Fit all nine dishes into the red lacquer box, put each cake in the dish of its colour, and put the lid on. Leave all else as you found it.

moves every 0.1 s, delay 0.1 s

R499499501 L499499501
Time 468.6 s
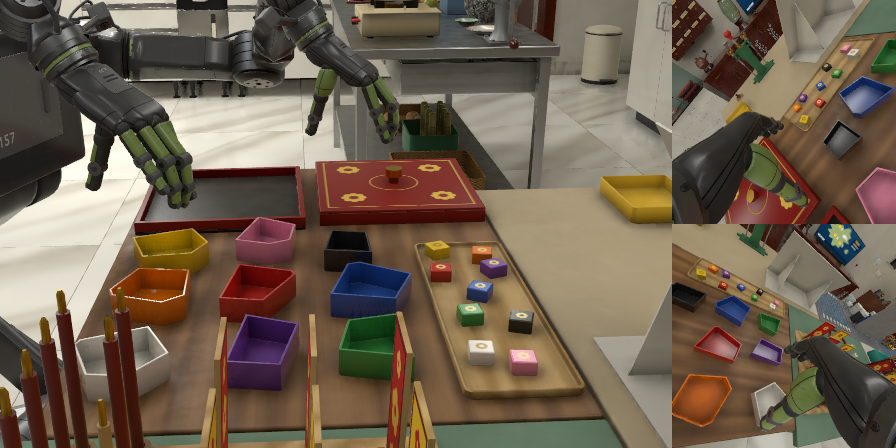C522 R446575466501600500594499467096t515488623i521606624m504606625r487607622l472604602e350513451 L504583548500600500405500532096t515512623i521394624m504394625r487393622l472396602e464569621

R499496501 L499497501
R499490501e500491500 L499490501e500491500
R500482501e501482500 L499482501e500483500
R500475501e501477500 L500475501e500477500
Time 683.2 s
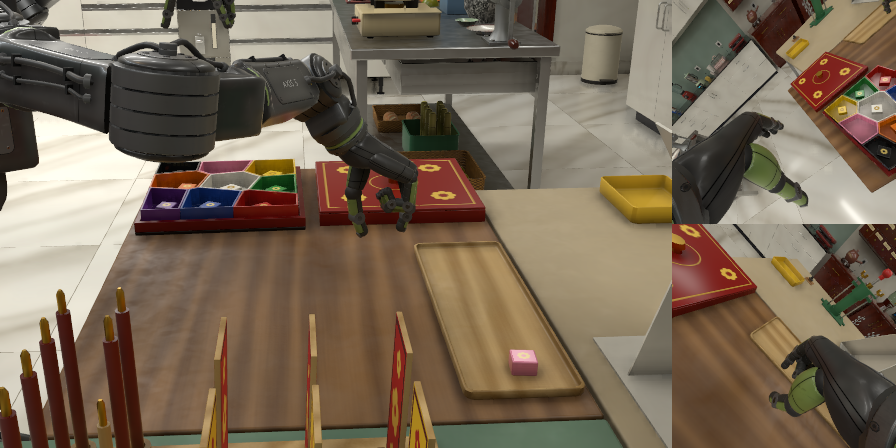C522 R519604502500600500596500528025t515519624i515575626m506543574r490541566l479539560e459544426 L433557648500600501400500503096t515512623i521394624m504394625r487393622l472396602e347551653

R534499449499509499500
R533499448500510500500
R532499447500511500500
R532499448500510499500
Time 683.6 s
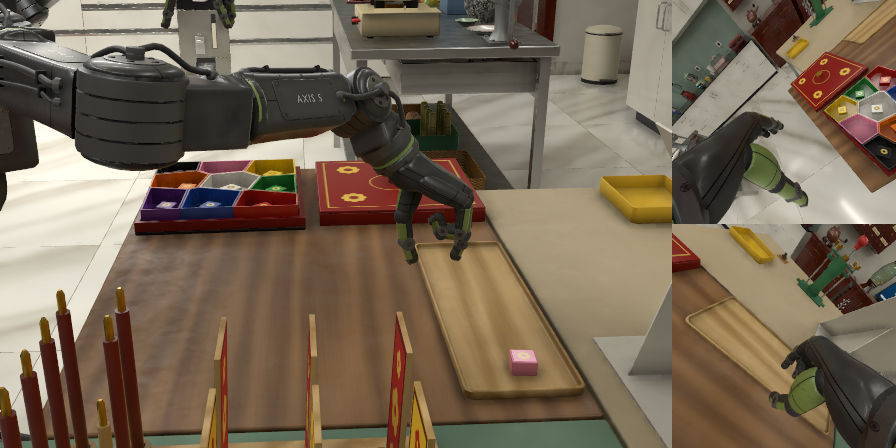C522 R534604479499600500599501514025t515519624i515575626m506543574r490541566l479539560e455544423 L433557648500600501400500503096t515512623i521394624m504394625r487393622l472396602e347551653

R532501448500510499500
R530505449499510500500
R528508453499509500500e508499506
R520513466500506499500e509499506
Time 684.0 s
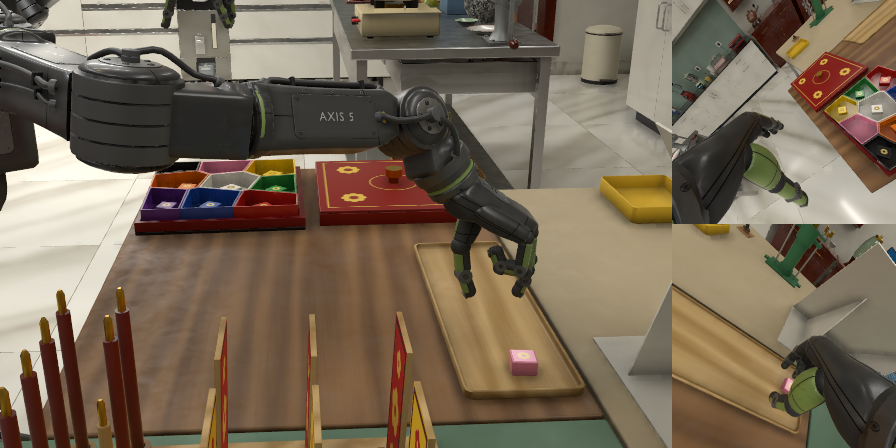C522 R548606457499600500600501499025t515519624i515575626m506543574r490541566l479539560e457544424 L433557648500600501400500503096t515512623i521394624m504394625r487393622l472396602e347550653

R512516479500504499500
R505511490
hold
hold
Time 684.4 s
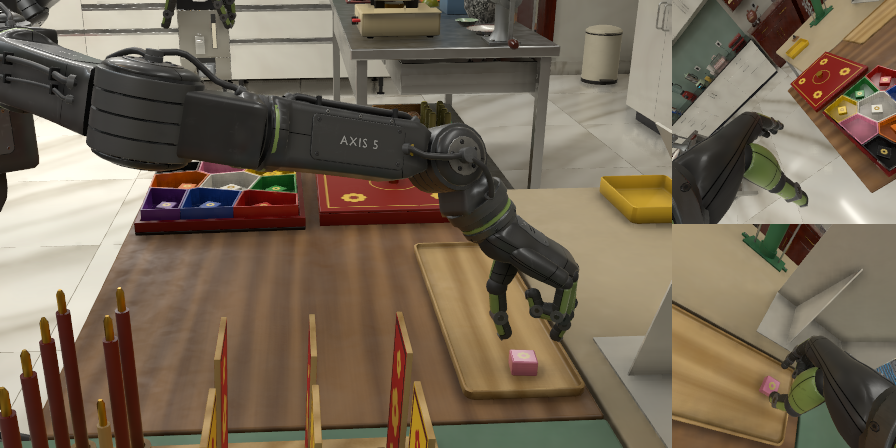C522 R553611448500600500600500494025t515519624i515575626m506543574r490541566l479539560e459545426 L433557648500600501400500503096t515512623i521394624m504394625r487393622l472396602e347551653

hold
R499499500
hold
R497502500
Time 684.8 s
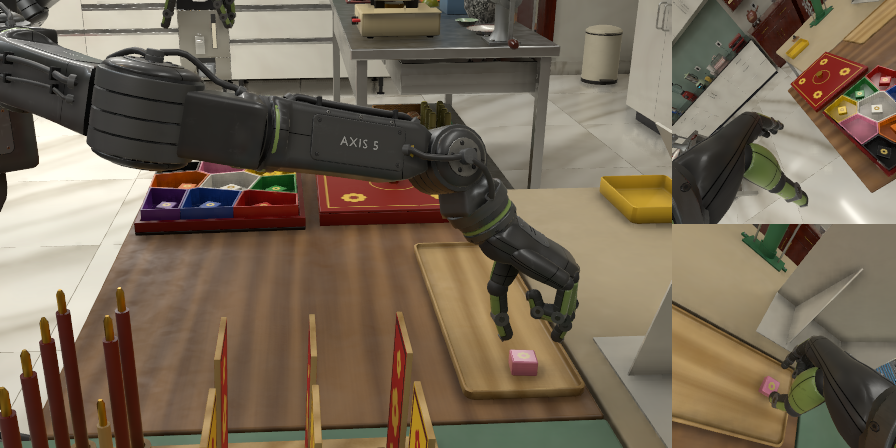C522 R553611449500600500600500494025t515519624i515575626m506543574r490541566l479539560e459545426 L433557648500600501400500503096t515512623i521394624m504394625r487393622l472396602e347551653

R494508500500500499500
R493513499
R495514500
R498513500t500506500i500493500
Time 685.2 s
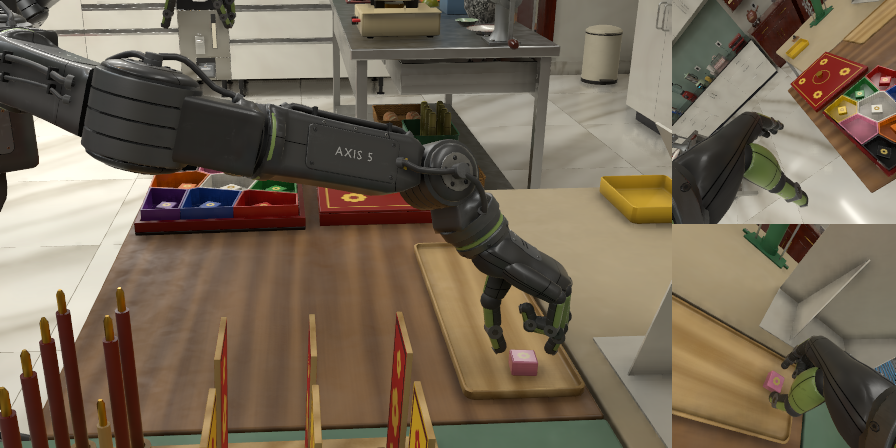C522 R551616448501600500600499494025t515519624i515575626m506543574r490541566l479539560e458546425 L433557648500600501400500503096t515512623i521394624m504394625r487393622l472396602e347551653

R499510501
R499505500t500506500i500493499
R499501500t500505500i500493499
Rt500504500i500494500
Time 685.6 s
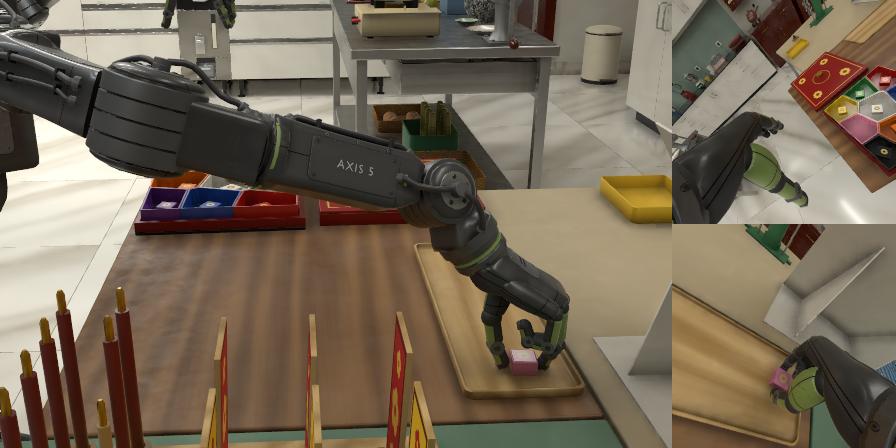C522 R551620448501600500600499494015t515526624i515567625m506543574r490541566l479539560e459547426 L433557648500600501400500503096t515512623i521394624m504394625r487393622l472396602e347551653

Rt500501500i500498500
Rt500504499i500497499m500500499r500500499l500500499
Rm500500497r500500497l500500497
Rt500507499i500495499
Rm500500497r500500497
